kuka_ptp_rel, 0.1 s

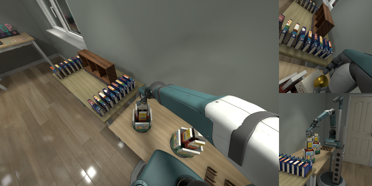R joints -59 1 121 20 0, 294 416 379, 0 0 -100, 52 86 0, 23, tips 15 21 124, 15 73 126, 6 44 74. Torso joints 646. Base. Head 37 50. Camera 1 220 873, 51 39 -77, 60 -80 0

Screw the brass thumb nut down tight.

PTP_REL {A1 -0.72, A2 0.39, A3 -0.31, A4 -0.25, A5 -0.09}
GRIP(22.9)
